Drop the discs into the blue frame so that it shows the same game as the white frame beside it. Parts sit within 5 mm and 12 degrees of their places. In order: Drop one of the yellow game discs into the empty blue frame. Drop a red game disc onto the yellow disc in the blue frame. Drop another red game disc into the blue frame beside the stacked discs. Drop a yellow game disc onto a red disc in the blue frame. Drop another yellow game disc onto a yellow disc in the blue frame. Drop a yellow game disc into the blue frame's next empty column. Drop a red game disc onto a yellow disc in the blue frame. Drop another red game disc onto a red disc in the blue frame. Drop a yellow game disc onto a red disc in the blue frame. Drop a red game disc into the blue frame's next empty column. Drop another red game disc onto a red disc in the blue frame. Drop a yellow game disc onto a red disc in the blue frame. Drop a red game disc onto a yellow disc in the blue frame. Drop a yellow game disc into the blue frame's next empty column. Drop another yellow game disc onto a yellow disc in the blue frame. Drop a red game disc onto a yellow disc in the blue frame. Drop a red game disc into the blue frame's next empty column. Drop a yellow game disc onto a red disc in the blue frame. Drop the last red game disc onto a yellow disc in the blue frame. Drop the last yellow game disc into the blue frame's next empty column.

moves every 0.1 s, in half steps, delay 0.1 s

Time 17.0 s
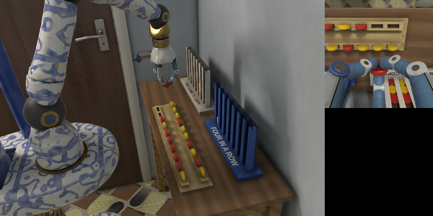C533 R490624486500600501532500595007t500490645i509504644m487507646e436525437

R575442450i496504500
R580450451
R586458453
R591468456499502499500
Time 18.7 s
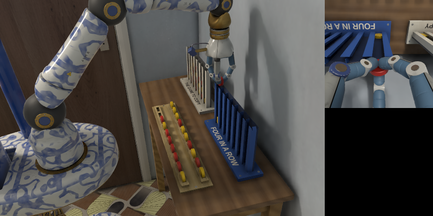C533 R535614463500600500532500595006t500490645i508503644m487508646e460539434

R500508500t500499500i501500500m500501500
R500508500i501501500m499501500
R500506500t500498500i502501500m499501500
Rt500497500i502502500m498501499
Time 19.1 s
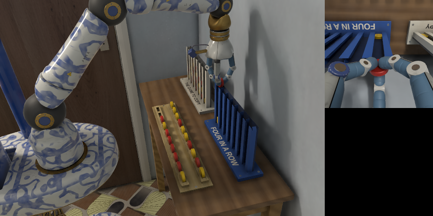C533 R535615463500600500532500595009t500489645i509503644m485510647e460539434

Rt500494500i504503500m496502499
Rt500490501i509506502m493503500
Rt500491501i509506502m495502500
Rt500493501i507506502
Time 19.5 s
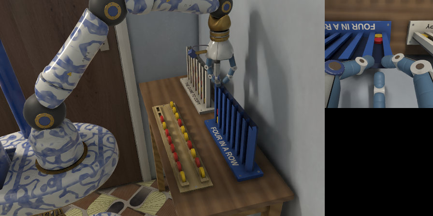C533 R535615463500600500532500595022t500481646i515507644m481512646e460539434

R497500500i504504502
R489492501
R477482501
R448480504
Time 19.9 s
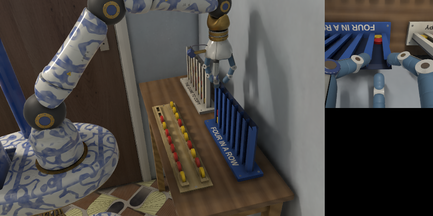C533 R533614463500600500532500595031t500477646i520512647m479512646e459539433

R420488508
R400498512
R393508516
R392520521
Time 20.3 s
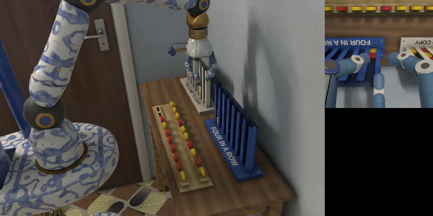C533 R516613465501600500532499595031t500476646i521512647m479512646e447530431

R392528524
R401538523
R406548523500498503500
R420566522
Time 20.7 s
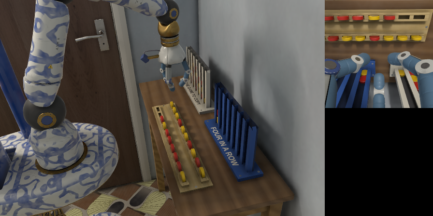C533 R494620470501600500532500595031t500476646i521512647m479512646e433523430

R436582520
R457596515
R473602508
R487592505
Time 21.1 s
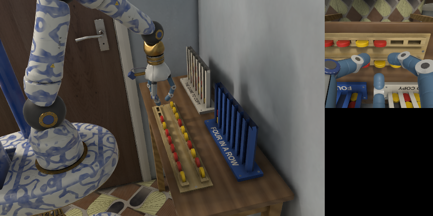C533 R482638474500600500532500595031t500476646i521512647m479512646e433523432

R496570502
R500550500
R499536499
R499520499
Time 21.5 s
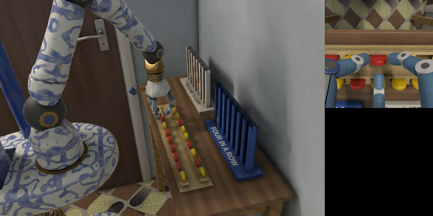C533 R481652474500600500532500595031t500476646i521512647m479512646e441528438

R500508500
hold
hold
R500504500t500501500i498499500
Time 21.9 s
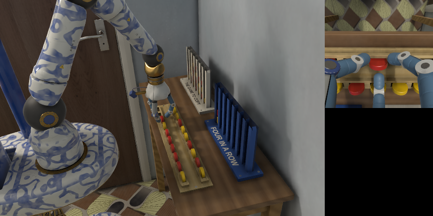C533 R481654474500600500532500595031t500476646i521512647m479512646e442529439

R500512500t500507500i494496500m505497500
R500514500t500510500i491495500m509494500
R500510500t500503499i496498498m504498499
R499506499t500501500i498499499m500499500
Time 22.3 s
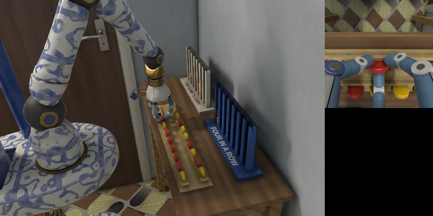C533 R481656474500600500532500595018t500484646i515508647m484509646e443530440

Rt500503500i497498500m502499500
R500500500t500502500i498499500m502499500
Rt500504498i494496497m507496497
Rt500502500i499499500m503499500
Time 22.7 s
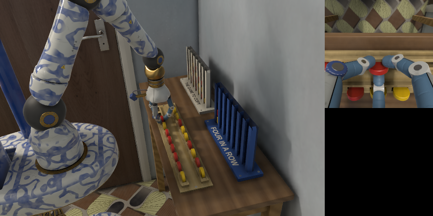C533 R481657474500600500532500595014t500485646i512507646m486508646e444530440

R500496500t500501500i498499500m502499500
R500482500t500504499i495498498m505497498
R501464499t500505497i492496495m508495495
R508438497i492497496
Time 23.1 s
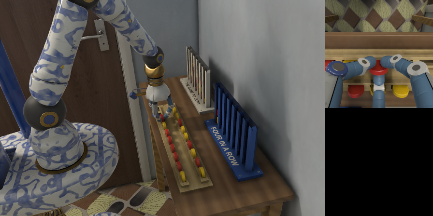C533 R481654474500600500532500595010t500487646i510505645m487508646e443529439

R517414491t500504498m509495495
R530400484i495501499
R541400478i496502499m509494495
R554406473
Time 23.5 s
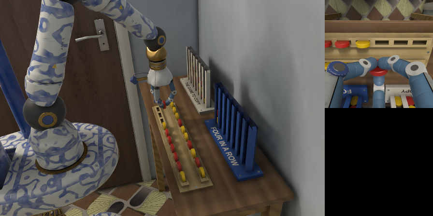C533 R486636472500600500532500595007t500489644i508502644m487508646e436524433

R561412469t500503499i495502499m508494496
R569418466
R577424462i495503499
R586434462m509494495
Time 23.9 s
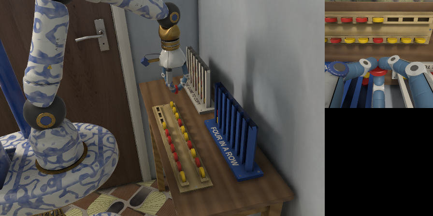C533 R499618465500600501531500595007t500489645i508503644m487508646e434523428

R592444464
R600456467
R603470470
R605490474i495503499
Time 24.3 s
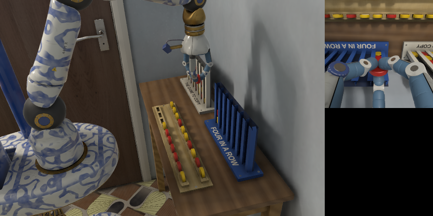C533 R518607458499600501531500595007t500490645i508503644m487508646e443526428

R595506478
R570522485i496499498m509495496
R543532491
R521534495
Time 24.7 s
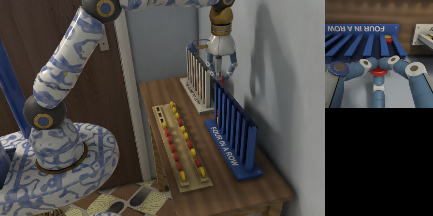C533 R535608454499600500531500595007t500490645i508503644m487508646e458536429

R507530498500500497500
R500518500i495500498m508495496
hold
hold
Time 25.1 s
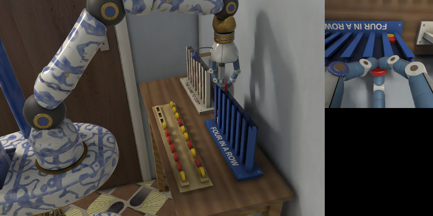C533 R536614454500600500531500595007t500490645i508502644m487508646e460538429

R500504500i496500499m506496497
R500508500t500501500i499500500m502499499
R500508500t500499500i501500500m499500500
R500506500t500498500i501501500m499501500
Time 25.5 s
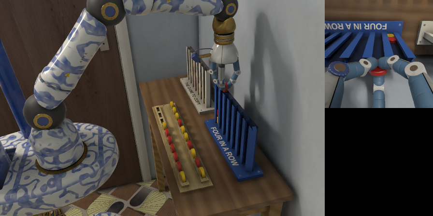C533 R537615454500600500531500595007t500489645i508502644m486508646e460538429

Rt500498500i502502500m499501500
Rt500497500i503502500m498501500
Rt500494500i507505500m495503499
Rt500491501i509507501m494503500
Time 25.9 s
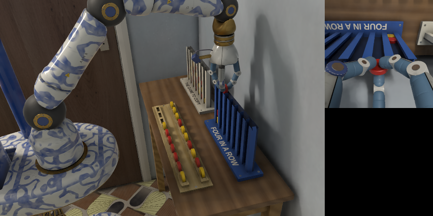C533 R537615454500600500531500595012t500487645i510504644m484509647e460538429

Rt500492501i509507502m496502500
R497498500t500494501
R490492505t500497501
R481482512t500498501
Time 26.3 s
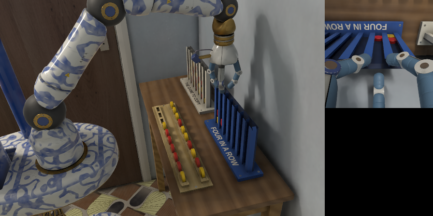C533 R536615454500600500531500595029t500477646i519511646m480512646e460538429

R459482530
R437488545
R424498560
R420506568i501501500
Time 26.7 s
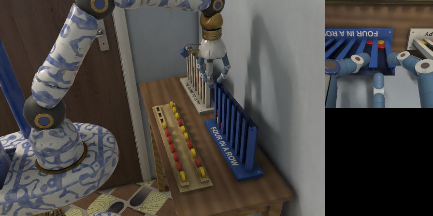C533 R527612461501600500531500595031t500476647i520511646m480512646e454534430

R423514573e457480526
R427518574
R427526577
R430530574
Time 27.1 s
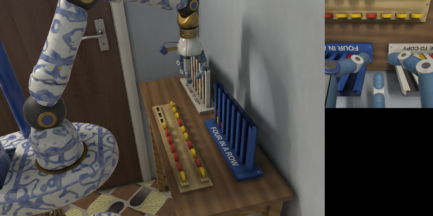C533 R511615476501600500532500595031t500476647i521512646m480512646e445529435

R433540574
R438550571
R448568561
R459580552
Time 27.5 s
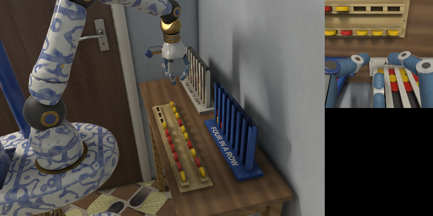C533 R497625492500600500532500595031t500476647i521512646m480512646e442529441

R472590537
R483594522
R491582510
R497564503
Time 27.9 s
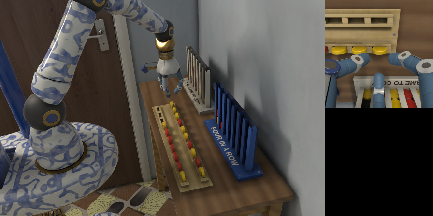C533 R492644498500600499532501595031t500476647i521512646m480512646e445535449

R500546500
R500534500
R500518500
hold
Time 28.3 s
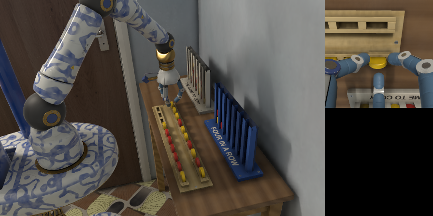C533 R492653499500600500532500595031t500476647i521512646m480512646e449539452

hold
hold
R499508499t500503500i499500500m501499500
R500514497t500508500i494497500m506496500
R501514499t500510500i491495500m509495500
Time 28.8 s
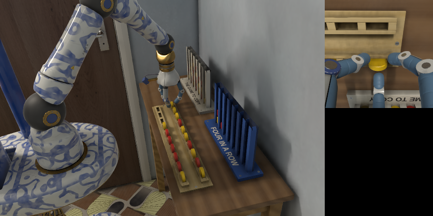C533 R492655499500600500532500595030t500477647i521512646m480511646e449539453

R500510500t500503499i497498499m504498499
R500506500500502500500t500506497i492496497m508496496
Rt500503500i498499500m503499500
Rt500503501m498501501
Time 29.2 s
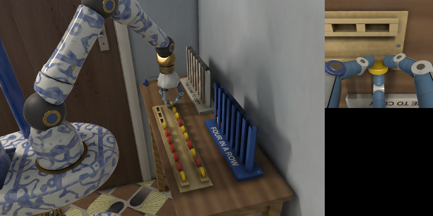C533 R492657498500600500532500595014t500485645i514508645m487507645e450540453

Rt500499500i500501500m502499499
R500496500t500502498i496498497m507495496
R500482500t500503497i494497496
R501462499t500505498i494497497m508496497
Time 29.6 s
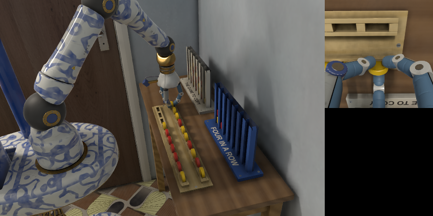C533 R492656499500600500532500595012t500486645i513507645m487507645e450540453

R507434490
R515412484i496500499m508496496
R525400469i497501500m508494496
R535402456
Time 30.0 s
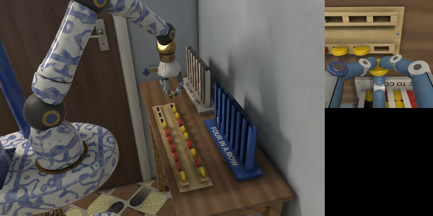C533 R494641496501600500532500595009t500488645i511504644m488508646e446535448

R543410447
R550418440i496502499
R556422432m508493495
R558430431
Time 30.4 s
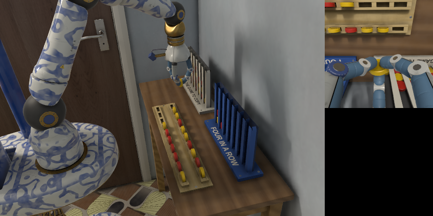C533 R503622484500600500532499595009t500488645i511505644m488508646e443529439

R563436430
R569444427
R577454427
R584466428
